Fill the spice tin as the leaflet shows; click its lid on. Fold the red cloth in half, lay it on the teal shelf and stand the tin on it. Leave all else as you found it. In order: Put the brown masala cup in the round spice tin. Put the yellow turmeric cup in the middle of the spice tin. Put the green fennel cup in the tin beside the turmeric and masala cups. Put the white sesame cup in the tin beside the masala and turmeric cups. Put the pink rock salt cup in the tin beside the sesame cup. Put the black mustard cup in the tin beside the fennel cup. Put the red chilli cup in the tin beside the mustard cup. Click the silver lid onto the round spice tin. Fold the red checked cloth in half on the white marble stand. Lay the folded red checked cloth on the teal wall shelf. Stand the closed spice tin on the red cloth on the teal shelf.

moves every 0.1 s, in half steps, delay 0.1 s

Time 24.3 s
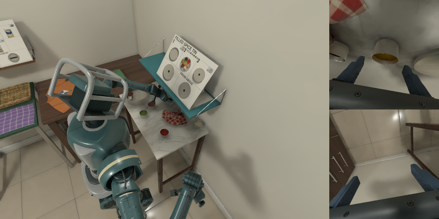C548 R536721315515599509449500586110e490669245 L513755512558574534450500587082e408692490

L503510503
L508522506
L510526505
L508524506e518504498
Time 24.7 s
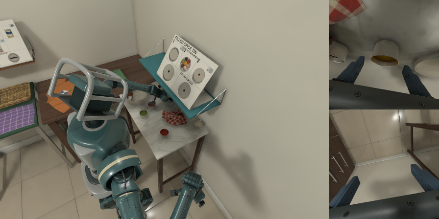C548 R536721315515599509449500586110e490669245 L513757512558574534450500587082e409693490

L506518504e515502499
L503508501498498501475
hold
L500500500500500500500
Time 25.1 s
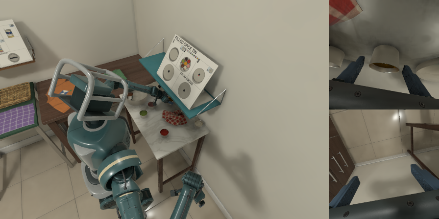C548 R536721315515599509449500586110e490669245 L515761513558574533450500586078e412694489

hold
hold
hold
L498498501500500500495
L497488499
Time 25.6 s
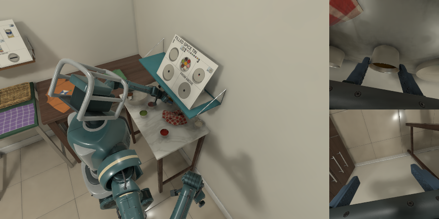C548 R536721315515599509449500586110e490669245 L515761513558574533450500586061e412694489

L493472498
L471458495
L444448491500502500500
L417444505500506500500
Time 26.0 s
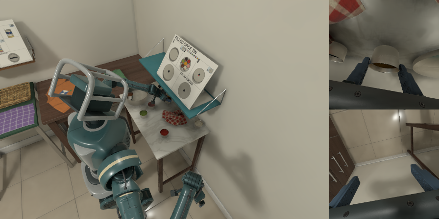C548 R536721315515599509449500586110e490669245 L510754512558574534450500586061e408691490

L401448520500508500500
L389456529500508500500
L386468530500510500500
L382484531500510500500
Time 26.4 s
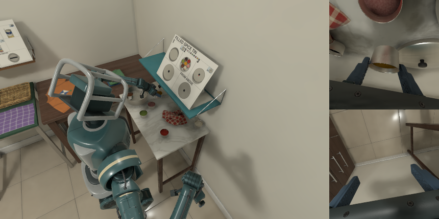C548 R536721315515599509449500586110e490669245 L488744516559575530455500589061e387681491

L382496531500508500500
L382502531502508499500
L384502531502508499500
L390504531501508502500
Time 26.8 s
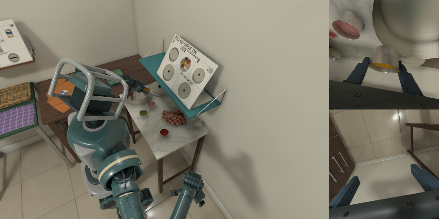C548 R536721315515599509449500586110e490669245 L463744523562574526461500592061e367671485

L406502527501506502500
L432502518
L460502511502504499500
L482500504
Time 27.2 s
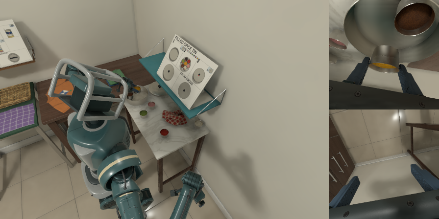C548 R536721315515599509449500586110e490669245 L445744528562574524464500593061e357664478

L496500501
L500500500
hold
L502502499
L507508502
L511516503
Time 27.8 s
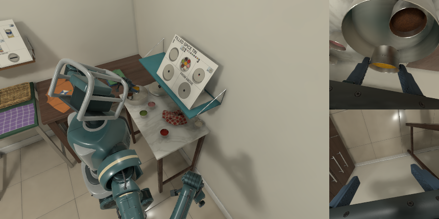C548 R536721315515599509449500586110e490669245 L444745528563574523465500594061e356664478

L509532501
L502544499
L498550501
L498548501
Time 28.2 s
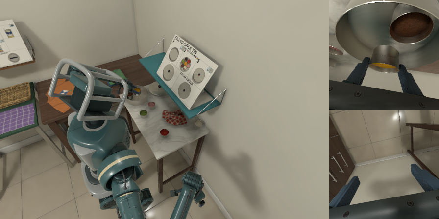C548 R536721315515599509449500586110e490669245 L445751528563574523466500594061e359667480

L498540501501500502500
L498530501
L494520500
L492512501
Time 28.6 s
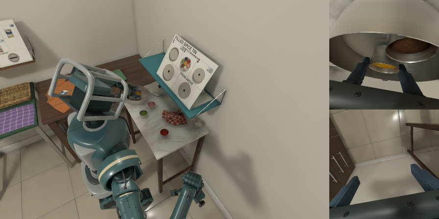C548 R536721315515599509449500586110e490669245 L445760528563575523466500594061e363670483

hold
L496506501500500500510
L498506501501500502509
hold
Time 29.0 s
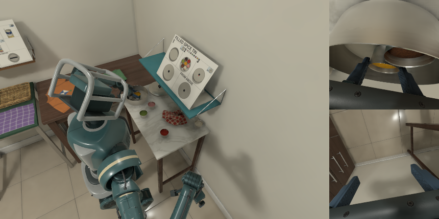C548 R536721314515599509449500586110e490669245 L444761528563574523466500594064e363670483

hold
L500496500
L500488500
L500474500499500498500
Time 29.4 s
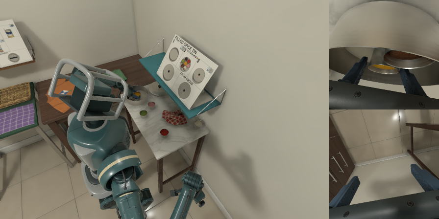C548 R536721315515599509449500586110e490669245 L444761528562575523466499594070e363670483

L499452498
L503438495498498501512
L506454485495490504500
L512478473489482506500e492486494
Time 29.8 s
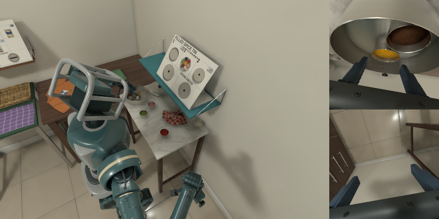C548 R536721315515599509449500586110e490669245 L444752528562575523465500594070e359667480

L514492468487478504500
L514494468489476504500
L514500459485472507500
L517506450482464510500
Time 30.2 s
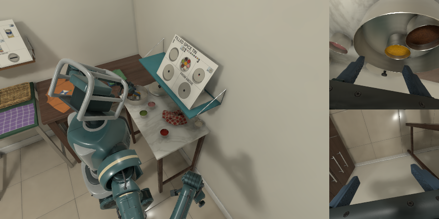C548 R536721315515599509449500586110e490669245 L446749522555579527451505587082e359665479

L521508442479456511500
L523510431477448512500
L526510422473444513500
L527512417472440516500
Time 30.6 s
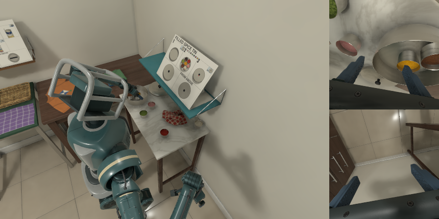C548 R536721315515599509449500586110e490669245 L451750509539587530425511566082e362668482

L526512413472438516500
L527510411472438516500
L528510413470440517500
L525510418472444516500e574530519
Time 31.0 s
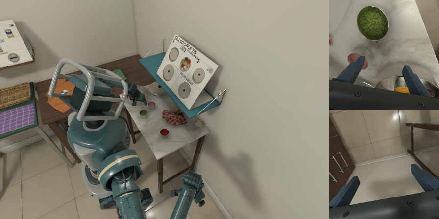C548 R536721315515599509449500586110e490669245 L456752491516596523404511524082e376677488

L522508427477450514500
L518504446482462510500
L510502467489478506500
L503502484494490502500
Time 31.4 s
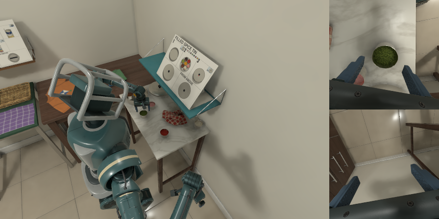C548 R536721315515599509449500586110e490669245 L461753475500600509401501487082e390683491

hold
hold
L500500500500500500500
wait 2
L501512502
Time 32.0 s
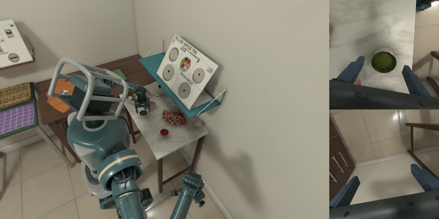C548 R536721315515599509449500586110e490669245 L461754473499600506402500482082e391684491

L499524504
L497530505
L499530504502498499500
L499522503
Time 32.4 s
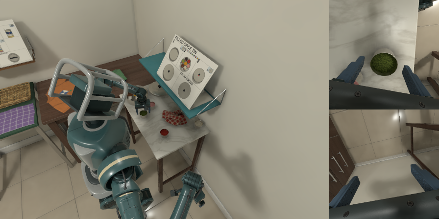C548 R536721315515599509449500586110e490669245 L461758474499600506402500482082e391685491

L499512503500500500475
hold
hold
hold
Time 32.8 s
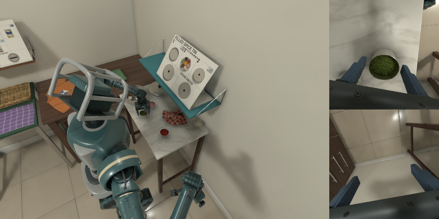C548 R536721315515599509449500586110e490669245 L461761475499600507402500482069e392686491

hold
hold
L500498500500500500494
L500488500
L496476506
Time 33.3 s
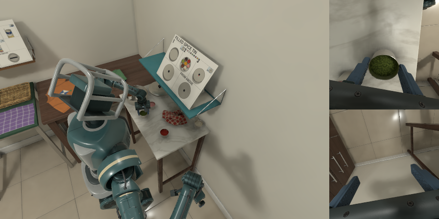C548 R536721315515599509449500586110e490669245 L461761474499600507402500482061e392686491

L479464524
L461454547
L446448567
L440448579
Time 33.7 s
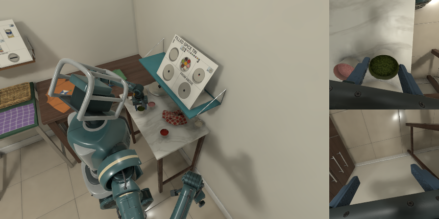C548 R536721315515599509449500586110e490669245 L455752481499600507402500482061e385681491

L443456595
L453472604502500499500
L462486612
L467496615
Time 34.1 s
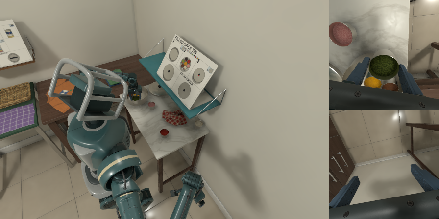C548 R536721315515599509449500586110e490669245 L444744503499600507402501482061e372673487

L469500616
L469502616
L474500604
L477500590503500501500
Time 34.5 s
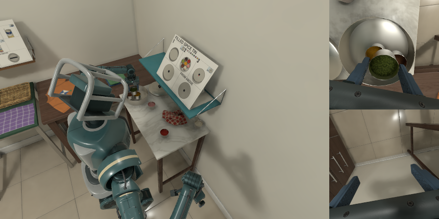C548 R536721315515599509449500586110e490669245 L438744528499600506402500482061e373673487

L484500566
L491500541
L496500518
hold
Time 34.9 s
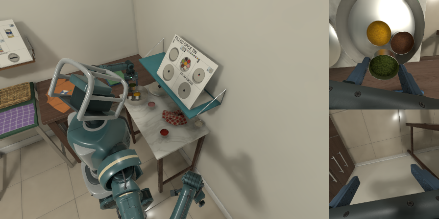C548 R536721315515599509449500586110e490669245 L434744540499600507402500482061e377676489

hold
L506508504
L509518508
L506532506
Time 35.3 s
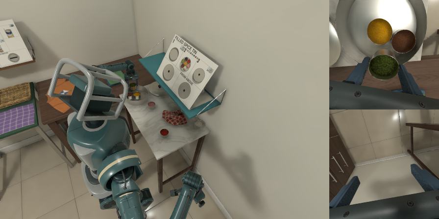C548 R536721315515599509449500586110e490669245 L435745541499600507402500482061e378676489

L501542502e512502504
L500548500e511506503
L500544500
L498538501
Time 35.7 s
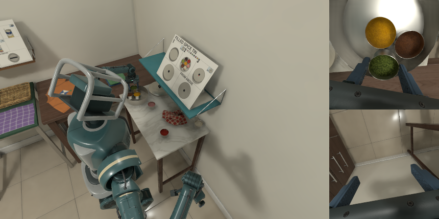C548 R536721315515599509449500586110e490669245 L436755542499600507402500482061e381678490

L500528500
L497518497
L494512496
L495506497
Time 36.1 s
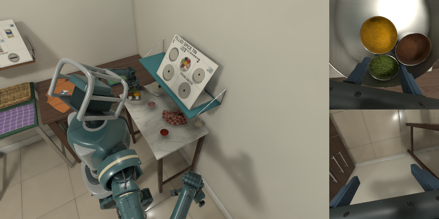C548 R536721315515599509449500586110e490669245 L435760541499600507402500482061e383680490

L497506499500500500510
L497506499500500500506
hold
hold
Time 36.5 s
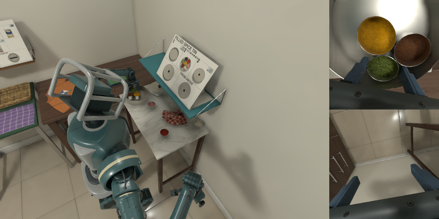C548 R536721315515599509449500586110e490669245 L435761541499600507402500482067e382680490

L500496500
L501486502
L503470501
L502446499
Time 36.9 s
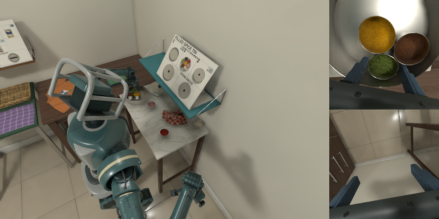C548 R536721315515599509449500586110e490669245 L435759541499600507402501482067e382680490

L508432493500504500515
L539450472508514497500
L573478448515524493500
L592496433518530490500
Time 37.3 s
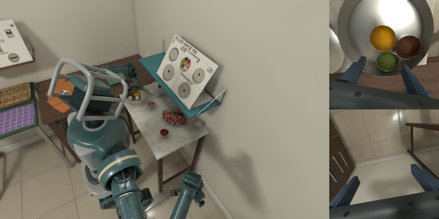C548 R536721315515599509449500586110e490669245 L441748537502599511401503489080e379676489

L597502430518532490500
L600504426520534489500
L600504426519534487500e532510508
L598504427517534488500
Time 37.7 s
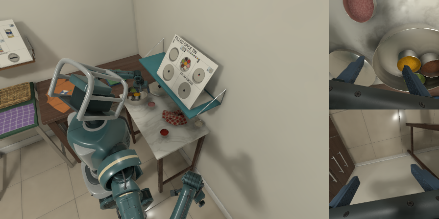C548 R536721315515599509449500586110e490669245 L462748521514596524402511514082e381678490

L600502426518534490500
L601504424520534489500
L598502427519534487500
L597502425519534487500
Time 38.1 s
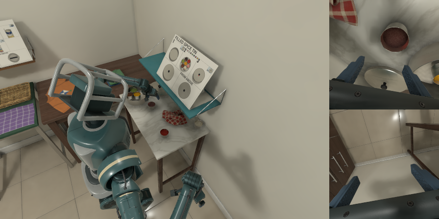C548 R536721315515599509449500586110e490669245 L483748505529590532410514540082e392682492

L600502422520534489500
L599502425520532489500e576526494
L597502425518532490500e575524490
L598500423520534489500e577526485
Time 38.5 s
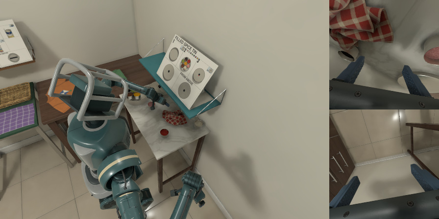C548 R536721315515599509449500586110e490669245 L505748489545582536424514564082e406689491

L598502423520534489500e577528478
L599500425519534487500e578522474
L598502423520534489500
L600506426518530490500
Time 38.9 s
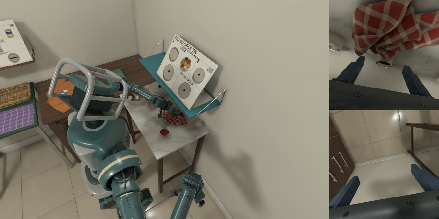C548 R536721315515599509449500586110e490669245 L526748472560572534444508582082e424695486

L603510430514526491500
L605516437512522492500e585516446
L604520446509516495500e583510438
L597522457505512496500e577510434
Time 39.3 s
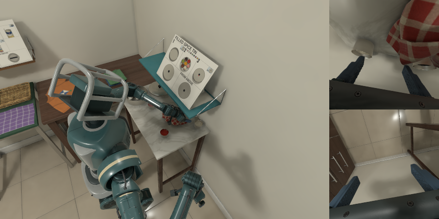C548 R536721315515599508449500586110e490669245 L549751457570565529460501592082e442699476

L583522466503508497500e565510436
L558518478
L535510486502502499500
L514506497
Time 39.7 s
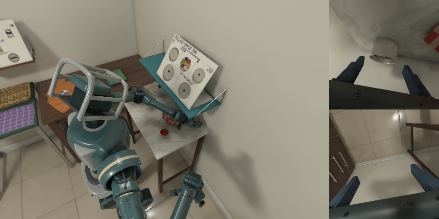C548 R536721315515599508449500586110e490669245 L565755450573563527465499594082e456701463

hold
L499502503
hold
hold
L505508503
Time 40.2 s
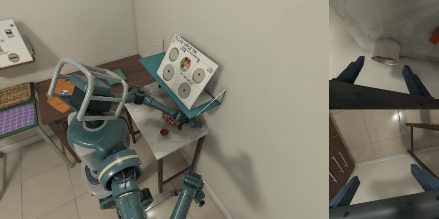C548 R536721315515599509449500586110e490669245 L566755449573563527466499594082e458701461

L508516504497500499500
L509520503
L509520503
L507512502
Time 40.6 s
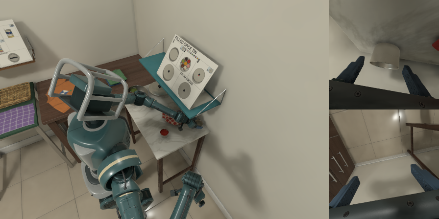C548 R536721315515599509449500586110e490669245 L568758450573563527466500594082e458703459

L503508501500498500475
hold
hold
hold
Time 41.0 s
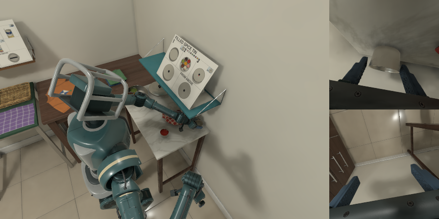C548 R536721315515599509449500586110e490669245 L569760450573563527465500594065e459704457

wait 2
L500498500500500500496
L500486500
L497470499
L485450492
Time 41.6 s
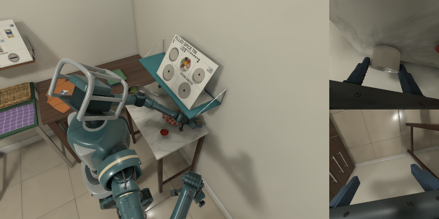C548 R536721315515599509449500586110e490669245 L569759450573563527465500594060e459703458

L466436486e477472546
L440442491e461474560
L415458499e442484566
L395476508e424494568
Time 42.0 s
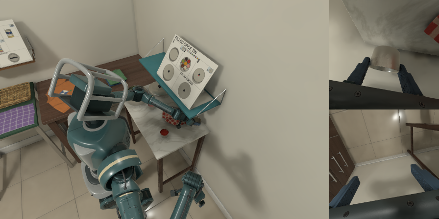C548 R536721315515599509449500586110e490669245 L561747448573563527465500594060e454698467

L384486514e413496563
L377492516e406496559
L379492517e403492551
L379494517e401490544
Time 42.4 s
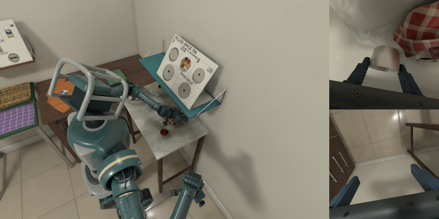C548 R536721315515599509449500586110e490669245 L537743451573563527465501594060e436697480

L377492516e396486537
L377492516e394482529
L379496517e389476522
L382504525e382472514
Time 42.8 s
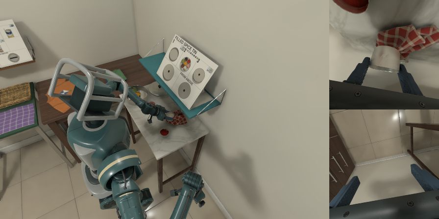C548 R536721315515599509449500586110e490669245 L510741455573563527465501594060e414694489

L387516534e379468505
L407540550e393468496
L432558561e421474491
L453566556501502502500e451486491
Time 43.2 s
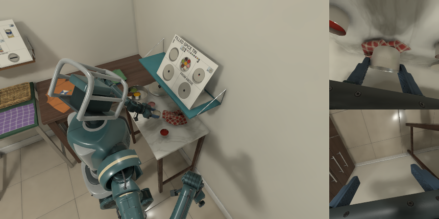C548 R536721315515599509449500586110e490669245 L487745462573563527465501594060e389687490

L471558539e477496495
L484546520
L494532508
L498520501
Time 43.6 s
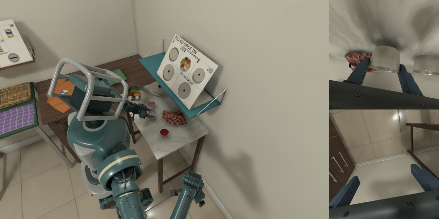C548 R536721315515599509449500586110e490669245 L480758471573563526466501594060e382686489

L500506500
hold
hold
L500500500
L500502500
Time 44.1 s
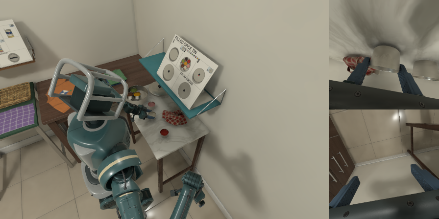C548 R536721315515599509449500586110e490669245 L480760471573563526465501594060e383687489

hold
L500502500500500500522
hold
hold
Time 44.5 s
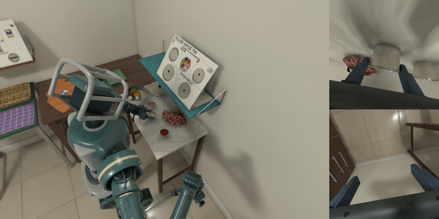C548 R536721315515599509449500586110e490669245 L480760471573563526465501594068e383687489

hold
hold
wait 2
L500498500497496505500
L501496502494494513500
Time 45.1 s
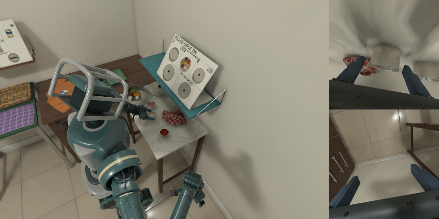C548 R536721315515599509449500586110e490669245 L480761471573563526465501594082e383687489

L503494501487490523500
L501492502480486534500
L500488500474482542500
L497488499472480547500
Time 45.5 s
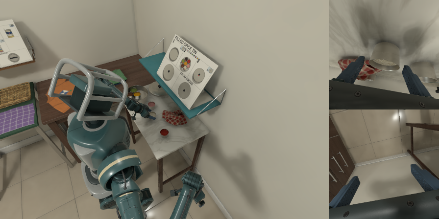C548 R536721315515599509449500586110e490669245 L480759472559577525458503591082e387685490

L497486497470478550500
L496486495470478550500
L496484493471480546500
L496486493475482540500
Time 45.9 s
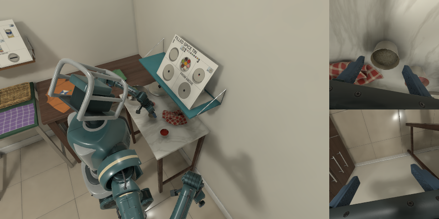C548 R536721315515599509449500586110e490669245 L479756472524596514444502583082e398683492

L498488494482488529500e542492501
L499494496489492516500
L497498499494496508500
hold
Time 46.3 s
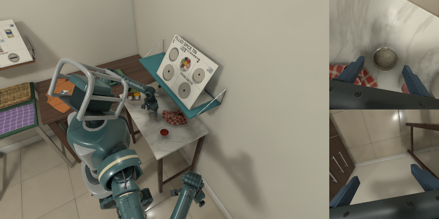C548 R536721315515599509449500586110e490669245 L479754471501600501436500577082e407682492

hold
hold
L500512500
L500524500
